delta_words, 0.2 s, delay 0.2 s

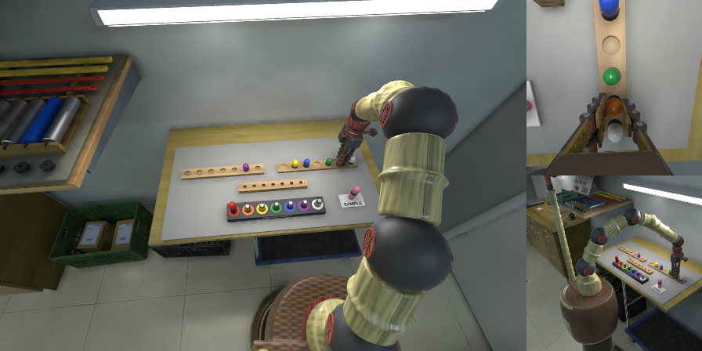R 350 810 624, 0 100 0, -9 0 100, 26. Camera 862, 0 83 55, 100 0 0

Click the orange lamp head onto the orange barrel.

R up 13 close 26
